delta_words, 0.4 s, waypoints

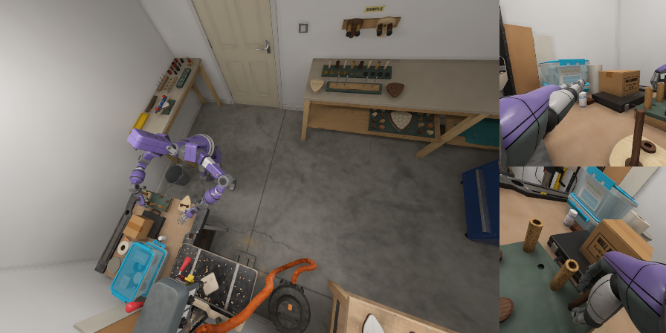R -1303 1468 331, 0 100 0, 8 0 -100, 26, tips 15 26 124, 23 67 125, 6 68 125, -10 40 66. L -876 1454 228, -65 75 9, 53 37 76, 30, tips 56 -104 74, 27 -144 97, 4 -153 102, -18 -144 97. Base. Camera 1553, -20 90 38, 98 21 0

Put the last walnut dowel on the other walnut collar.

R right 0 tipaway 0 close 8t500504500i500496500m500495500r500499500 L right 0 open 1t500500500i500501500m500500500r500499500
